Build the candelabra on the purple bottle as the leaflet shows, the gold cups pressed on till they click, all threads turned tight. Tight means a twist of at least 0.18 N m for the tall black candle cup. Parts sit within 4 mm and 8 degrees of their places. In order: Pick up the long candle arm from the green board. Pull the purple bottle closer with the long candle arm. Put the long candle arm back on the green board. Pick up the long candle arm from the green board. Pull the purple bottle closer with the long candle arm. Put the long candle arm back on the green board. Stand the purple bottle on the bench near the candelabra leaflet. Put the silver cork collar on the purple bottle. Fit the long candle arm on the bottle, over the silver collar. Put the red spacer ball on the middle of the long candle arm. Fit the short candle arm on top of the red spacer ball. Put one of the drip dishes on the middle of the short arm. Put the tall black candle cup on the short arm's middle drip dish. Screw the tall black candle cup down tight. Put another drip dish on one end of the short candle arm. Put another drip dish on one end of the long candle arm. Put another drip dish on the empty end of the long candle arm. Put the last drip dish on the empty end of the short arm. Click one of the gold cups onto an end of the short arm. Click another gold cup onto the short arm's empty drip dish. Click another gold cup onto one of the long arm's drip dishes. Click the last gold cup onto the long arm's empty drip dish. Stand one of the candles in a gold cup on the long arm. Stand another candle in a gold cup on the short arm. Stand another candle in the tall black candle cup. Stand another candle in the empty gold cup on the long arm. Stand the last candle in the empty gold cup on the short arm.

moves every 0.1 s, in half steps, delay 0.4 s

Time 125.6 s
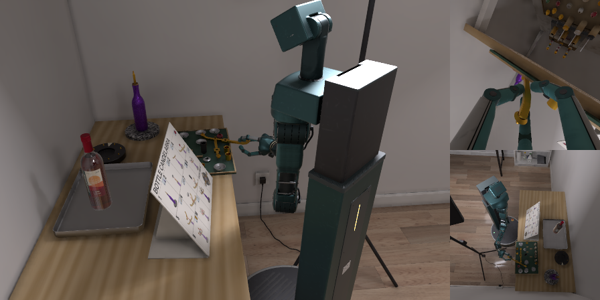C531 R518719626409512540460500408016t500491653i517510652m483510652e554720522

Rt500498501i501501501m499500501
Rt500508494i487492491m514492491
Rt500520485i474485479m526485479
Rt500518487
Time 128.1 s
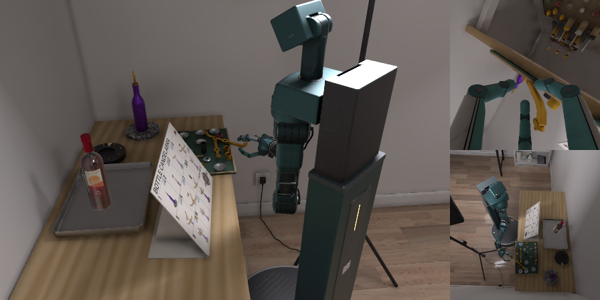C531 R518719625410512542457500410040t500472653i525514652m475514652e553720520

R492502486t500505500i496498500m504498500
R496502493501504501500t500505500i496498500m504498500
R499502499t500505500i496498500m504498500
R500502500500500500500t500501500i499499500m501499500
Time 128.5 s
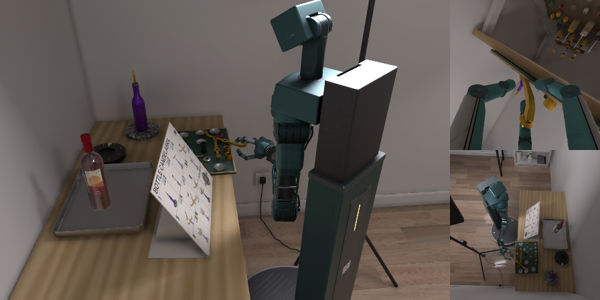C531 R515719621416513553447500415040t500472653i525514652m475514652e552721511

Rt500509496i488493495m512493495
Rt500501500i498499500m502499500
Rt500505498i494496497m506497497
R500498500t500498502i503502502m497502502
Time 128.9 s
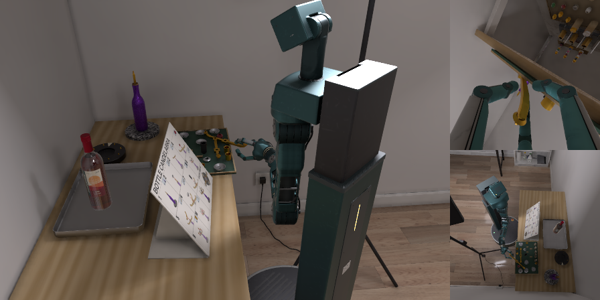C531 R515719619417512555444500417029t500479653i520512652m480512652e551721507

Rt500505498i494496497m506496497
Rt500497501i504502502m496502502
Rt500502501i499500502m501500502
hold
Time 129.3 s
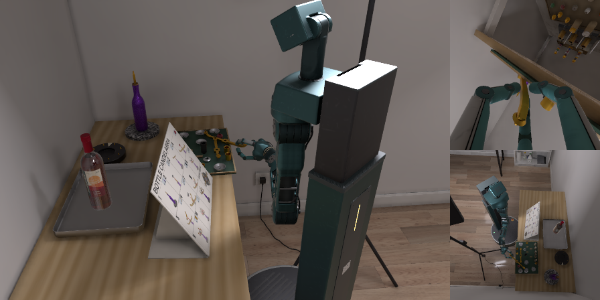C531 R515719619417512555445500417016t500483651i514508650m486508650e551721507

Rt500503501i497498501m502499501
Rt500504500i496498500m504498500
Rt500505500i495497500m504497500
Ri499500500m504497500
Rt500509495i486492491m513493492
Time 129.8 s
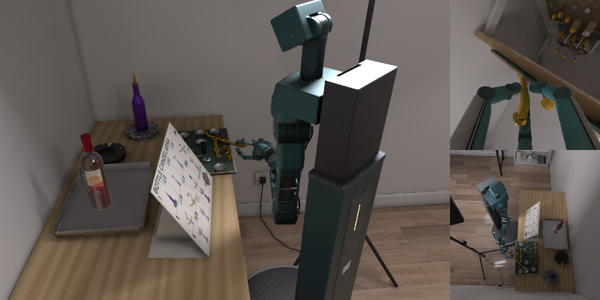C531 R515719619417512555445500417016t500484652i514508652m485508652e551721508

Rt500519488i473485480m525486481
hold
Rt500513492i478487484m520488485
Rt500514491i475486481m523487482
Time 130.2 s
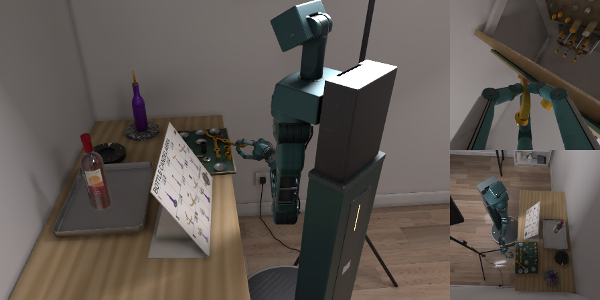C531 R515719619417512555445500417010t500488653i512507654m488507653e551721508

Rt500515491i474486481m524487482
Rm525487482
Ri474486481m525487482
Ri474486481m525487482
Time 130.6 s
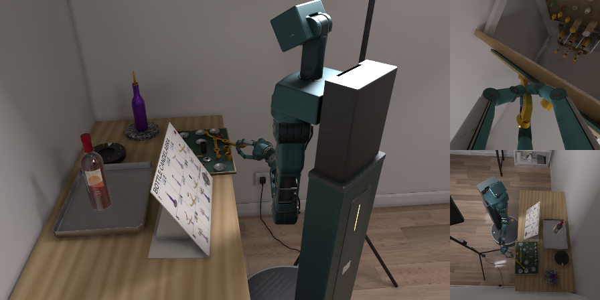C531 R514719619417512555445500417005t500492650i510506652m490506651e551721508

hold
Ri474486480m525487481
R500494500i474486480m525487481
R500480500t500514491i474486480m525487481
R499466501500498500500i474486480m525487481
R496454501500496500500i474487481m525488482
R494448500501496501500t500515491i473486480m527487480
R493446498500496503500t500517489i470485477m530485476
R492448497497496506500t500520487i467483473m533483472
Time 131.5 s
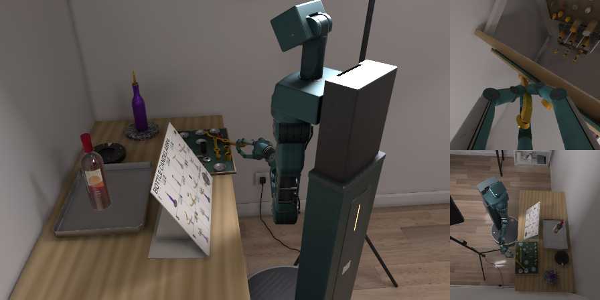C531 R514718619417512555445500417005t500492650i510506651m490506651e551721508

R489448500494496508500t500521485i466482470m535482469
R483450499491496511500t500521486i466482470m535483469
R473446498485494517500t500519487i465483470m535483469
R462446497478492523500i465483469m535483469
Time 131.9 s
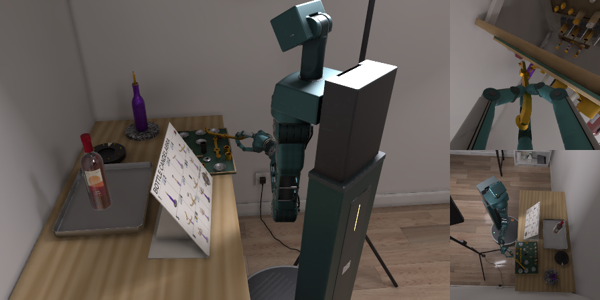C531 R513708619416512553447500415004t500492650i510506651m490506651e551721511

R446448498469490532500i465483470m535483469
R434452499461488537500t500518488i465483470m535483469
R426458500456488538500i465483470m535483469
R428466502454490535500i465483470m535483469
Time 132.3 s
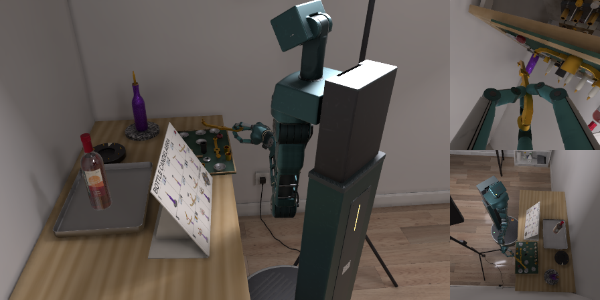C531 R510697619413509549450490414003t500494649i510506651m490506651e551721517

R428472502452492534500i465483469m536484468
R428472502451494532500i464484469m536484468
R428474499448496529500i464484469m536484468
R431476499447500525500i464484469m536484469
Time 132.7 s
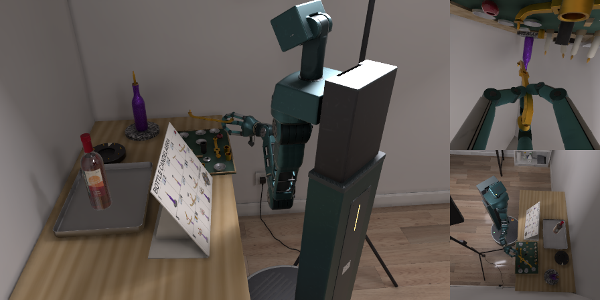C531 R497687618409499542463457418003t500494649i510506651m490506651e549719527

R432480498447502522500t500517489i464484469m536484469
R434482496446506521500i464484469m536484469
R435484495444508517500i464484469m536484469
R438486492444510514500i464484468m536484468
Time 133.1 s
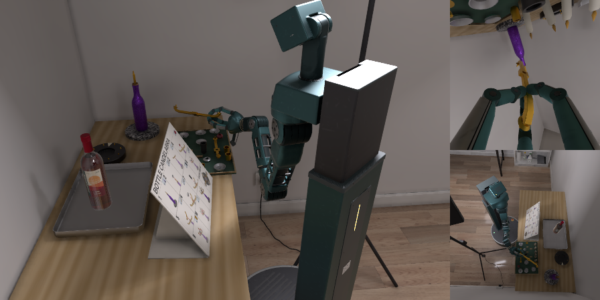C531 R482681619409492540480424438003t500494649i510506651m490506651e543716537

R440490488443514509500i464484468m536484468
R440496485446516507500i463484468m536484468
R431504485455516504500t500516490i463484468m536485469
R425512488465514500500i463484468m536485469
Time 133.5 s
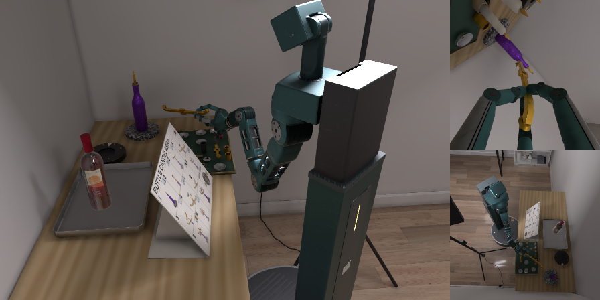C531 R468677618411495546491404473003t500494649i510506651m490506651e535711544

R427518492480508499500i463484468m536485469
R435520495492504500500i463484468m536485469
R451518497i463484467m536485468
R468510498t500515490i463484467m536485468
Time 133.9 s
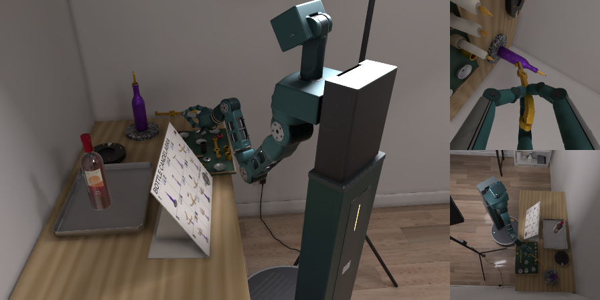C531 R455677616417510555496401511003t500494649i510506651m490506651e524705550

Ri463485468m536485469
R497502500t500515491i463485469m536485469
Ri463485468m536485468
Ri463485467m536485468
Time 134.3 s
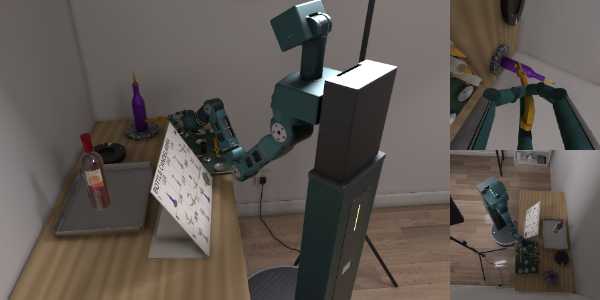C531 R441681615419516557496402521003t500494649i510506651m490506651e517702549

R496500501i463485468m536485468
R481502509503498500500t500514491i463485468m536485468
R464504520507498502500i463485468m537485468
R454504527507498502500i463485468m537486468
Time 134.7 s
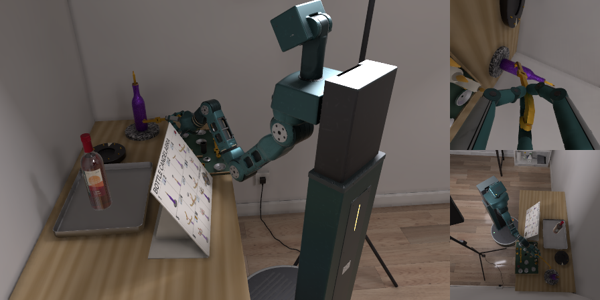C531 R439682614419516557496402521003t500494649i510506651m490506651e516701549

R447506528507498502500t500514492i463485468m537486468
R447504528506498503500i463485468m537486468
R449504531506500503500i463485468m537486468
R452504531t500513492i463485468m537486468
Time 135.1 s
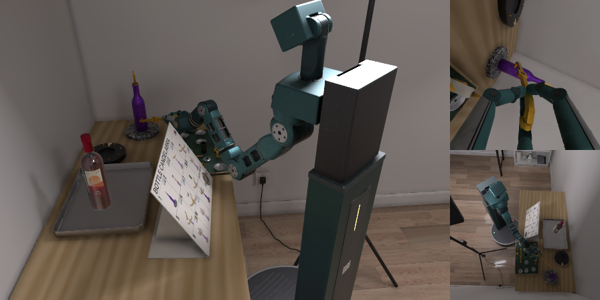C531 R435683617419514557496402518003t500494649i510506651m490506651e514700549

R454504530503502503500i462485468m537486468
R454502530503504503500i462486467m537486467
R461502531501506501500i462486467m537486467
R483502532501508501500i463486468m537486468
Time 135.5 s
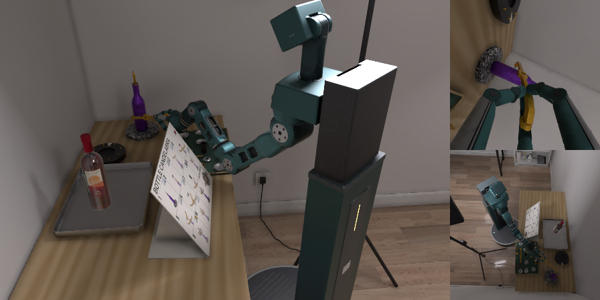C531 R424684624418511556497401514003t500494649i510506651m490506651e509695552

R505502528503508503500i463486468m537486467
R513502523501510501500t500512493i462486468m537486468
R512502516501510501500i462486467m537486467
R507500507500510500500i462486468m537486467
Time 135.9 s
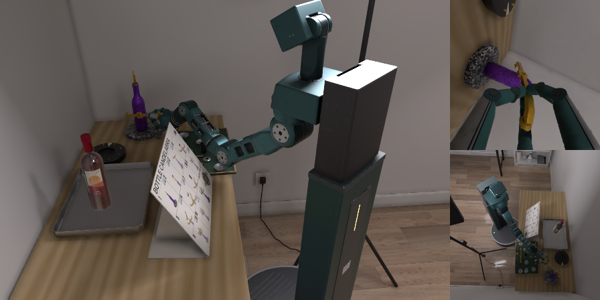C531 R415685630420509559498401513003t500494649i510506651m490506651e504689555

R503500500499510499500i463487468m537486467
R500498500499510499500i463487468m537486467
R500498500499512499500i463487468m538486467
R500498500500512497500i462487469m538486467
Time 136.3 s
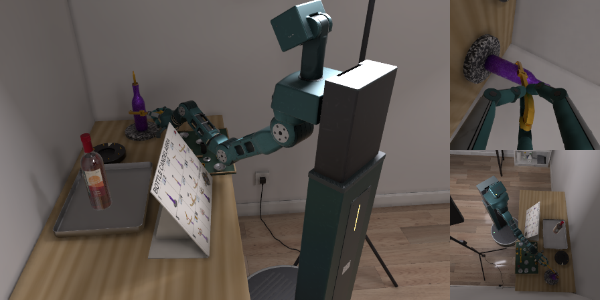C531 R417685635424507564500401512003t500494649i510506651m490506651e504688556

R500498500500512497500t500511494i462487469m538486467
R501500501501512499500i462487468m538486466
R501500501500512500500i462487468m538486466
R501500501499512499500i462487468m538486466
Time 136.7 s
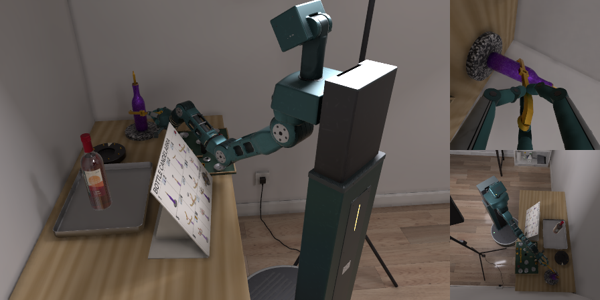C531 R417685634428509569500401513003t500494650i510506651m490506651e503687554

R501500501499510499500i462487468m538487466
R503500503500508497500i462487468m538487466
Rt500510494i462487468m538487466
Ri461487468m538487466
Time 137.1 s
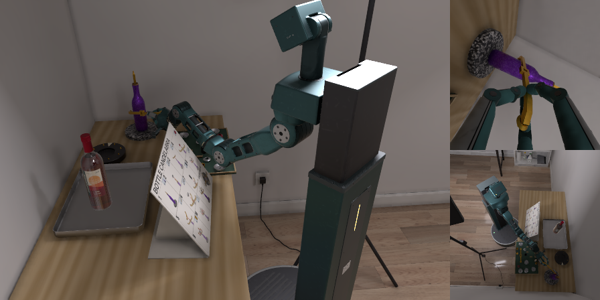C531 R417685634433510573500401513004t500494650i510506651m490506651e501687553

R504500504i461487468m539487466
R506500503i461487468m539487466
R513500499i461487468m539487466
R519500496t500509495i461487468m539487466
R523500495i461487468m539487466
R524500497i461487468m539487465
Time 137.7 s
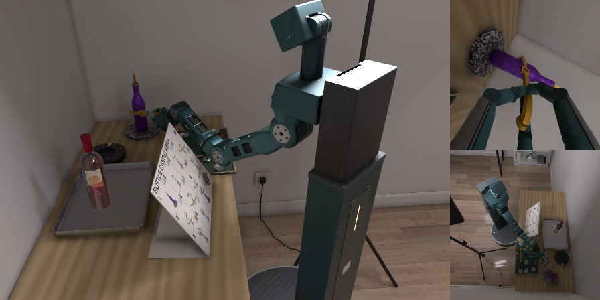C531 R417685634435511575499401514004t500494650i510506651m490506651e500686552

R526500495i461487467m539487465
R530496491i461487467m539487465
R531496493i460487467m539487465
R531498493t500508496i460487467m539488466
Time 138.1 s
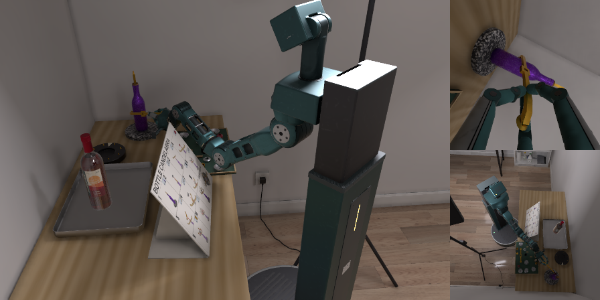C531 R419685633434511575499401514004t500494650i510506651m490506651e501688552

R534498493i459487467m539488467
R531496493i459486466m538488466
R527496497t500507496i458486466m539489467
Ri458486466m539489467
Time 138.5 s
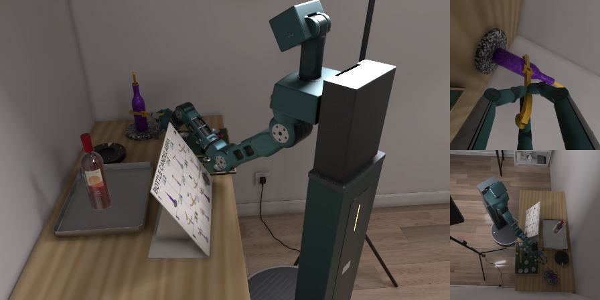C531 R422685631433511574499401514004t500494650i512507651m491505650e503691551

Ri458486466m538489467
Ri458486465m538489467
Ri458486465m538489467
Ri458486465m538489467
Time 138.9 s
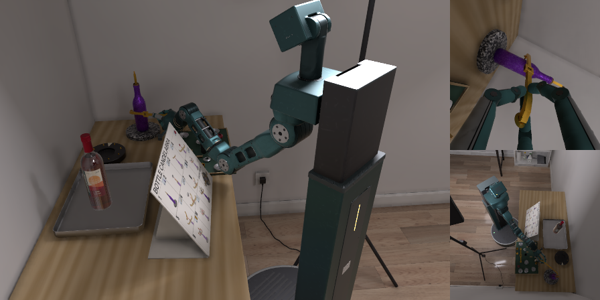C531 R425685629432511573499401514005t500494650i513507652m491505650e506694550

R503500503500506500500i458486465m538489467
R498500507497500503500i458486465m538490467
R491500511497496506500i458486465m538490467
R485498514496492507500i458486465m537490468
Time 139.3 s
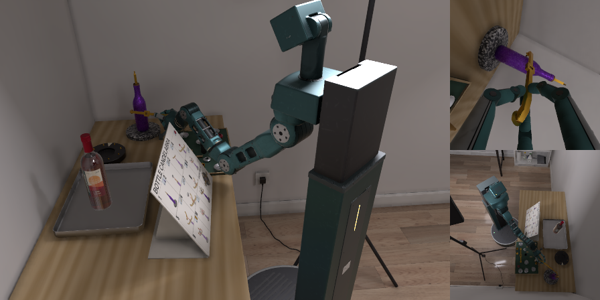C531 R426685630434511574499401514005t500493650i513507652m491505650e506694550

R483498514495490510500i458486465m537490468
R483496514495488510500t501508496i458487465m537490469
R484500512494488508500t501507496i458487465m537490469
R484496512494488508500i458487465m537490470
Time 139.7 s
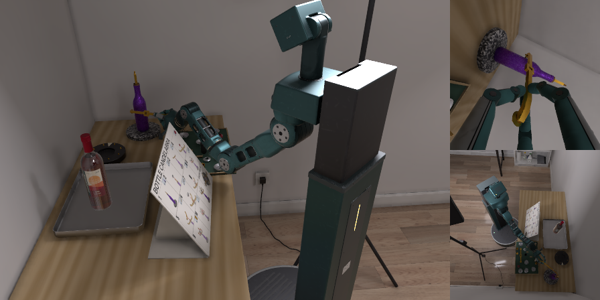C531 R425685631432511573501401515005t500493650i512507652m492505650e506693551

R484498509497488508500t501507496i459487465m537490470
R491498505t501507497i458487465m537490470
Rt501507497i458487465m537490470
Rt501507496i458487464m536490470
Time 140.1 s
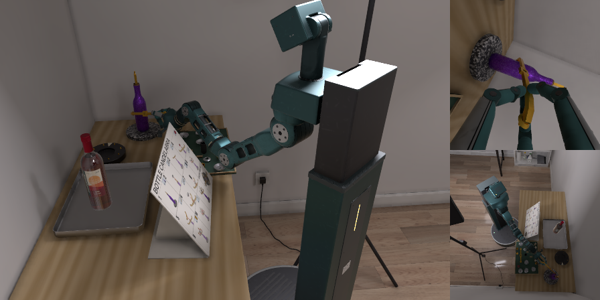C531 R421685633426509566505402519003t500493650i512507651m492505649e506690555

Rt501507496i458487464m536490470
Rt501507496i458487464m536490470
R501500499499506501500t501507496i458487464m536491470
R502502496500510503500t501507496i458487464m536491470
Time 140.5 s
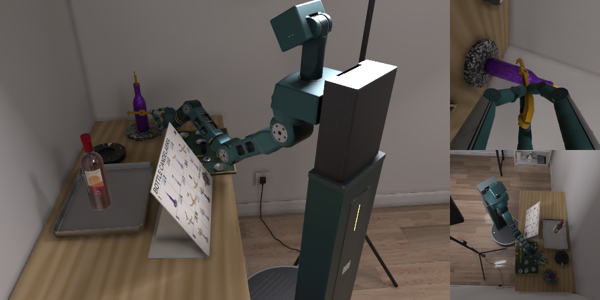C531 R419685635422507562508403521003t500493650i511507651m492505649e506688557

R502502496501514501500t501507496i458487464m536491471
R502500496501514501500t501507497i458487464m536491471
R502500496500514503500t501507497i458487464m536491471
R503502497500514503500t501507497i458487464m536491472
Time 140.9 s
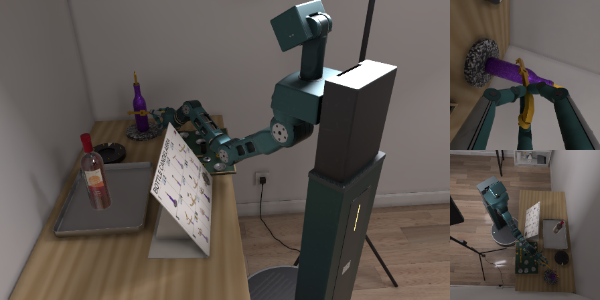C531 R419685635424508564508403522003t500493650i511507651m492505649e506688557

R504502499501514501500t501507496i458487464m536491471
R504502499500516500500t501507496i458487464m536491472
R504502499499516501500t501507496i458487464m536491472
R504500499500516503500t501507496i458487463m536491471
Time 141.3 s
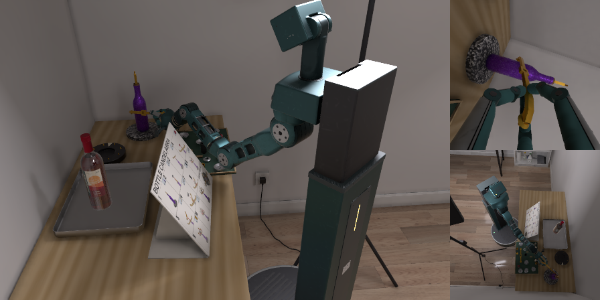C531 R420685634430506571512403520003t500493650i512507651m492505649e505690554

Rt501507496i458487463m536491471
Rt502507497i458486464m536491472
R507500507t502507497i458486464m536491472
Rt502507496i458486463m536491472
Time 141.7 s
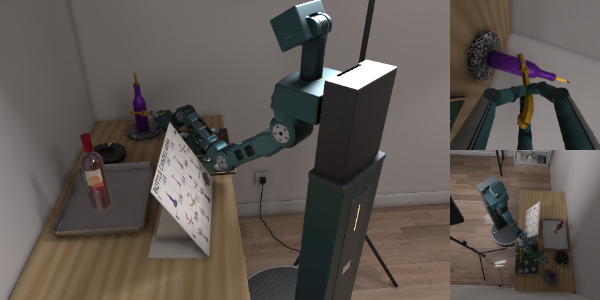C531 R420686633436506577514403519004t500493650i512507651m492505649e504691551

R508500506t502507496i458486463m536491472
R515500505t502507496i458486463m536491472
R523500504t502507496i458486463m536491472
R528500504t502507496i458486463m536491472
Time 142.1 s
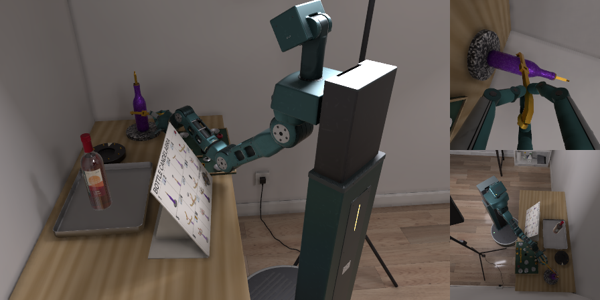C531 R420686633437505578515403519004t500493650i512507651m491505649e503692550

R528498504t502507497i458486463m536491473
R531496498t502507497i457486463m536491473
R534494495t502507497i457486463m536491473
R538494494t502507496i457486462m536491472
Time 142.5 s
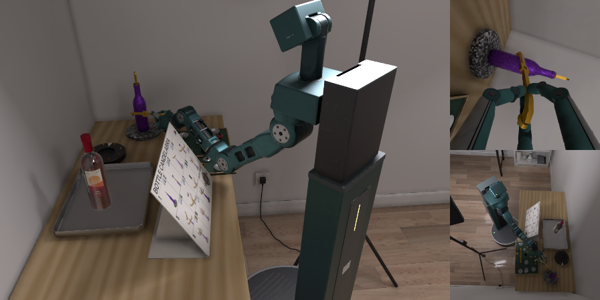C531 R422686632437505577515403519004t500493650i512507651m491505649e504693550

R538494497t502507496i457486462m536491473
R538496497t502507496i457486462m536491473
R537496498t502507496i457486462m536491473
R535496500t502507496i457486462m536491473
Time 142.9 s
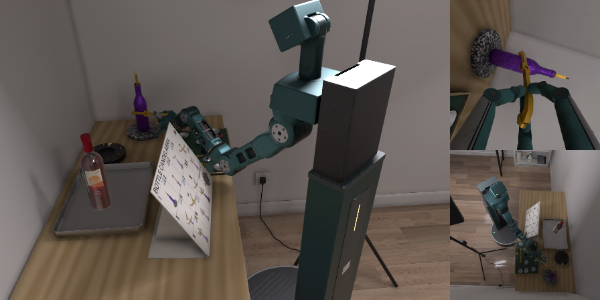C531 R425685632435505576515403519005t500493650i513507651m491505649e507695550

R537496498t502507496i456485462m536491473
R540496498t502507496i456485462m536491473
R540496498t502507496i456485462m535491473
Rt502507497i456485462m535491474
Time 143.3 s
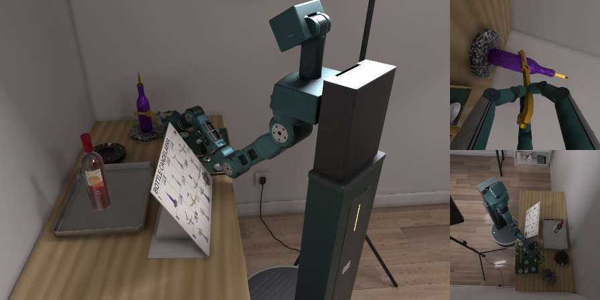C531 R429685630435505576516403520005t500493650i513508651m491505649e510697549

Rt502507496i456485462m535492474
Rt502507496i456485462m535492475
Rt503508496i456485462m535492475
R515500508t503508496i456485462m534492475
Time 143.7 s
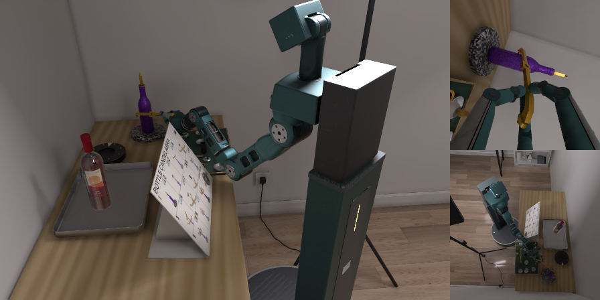C531 R433684628434505575516403520005t500493650i514508651m492505649e512699548

R512500507500514494500t503508496i456485462m534492475
R507502507t503508496i456485462m534492475
R500504506t503508496i456485462m534492475
R493504504t503508496i456485462m534492476
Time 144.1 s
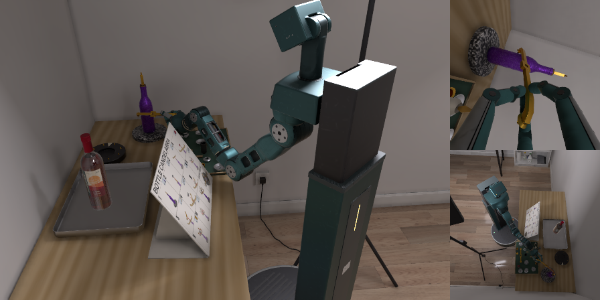C531 R433684629435504576516403519005t500493650i514508651m492505649e512700548

R490502504t503508496i456485462m534492476
R487502501t503508496i456485462m534492476
R487502498t503508496i456485462m533492476
Rt503508496i457485462m533492476
